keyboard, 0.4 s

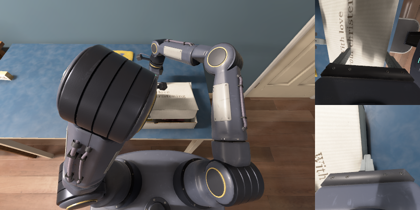R -42 668 530, -26 96 -13, -3 13 99, 0. L -44 595 339, 14 99 10, 1 10 -99, 101. Base. Head 0 60. Camera 737, 0 87 49, 100 0 0

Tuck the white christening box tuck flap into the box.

L> f5 s1 i2 x1
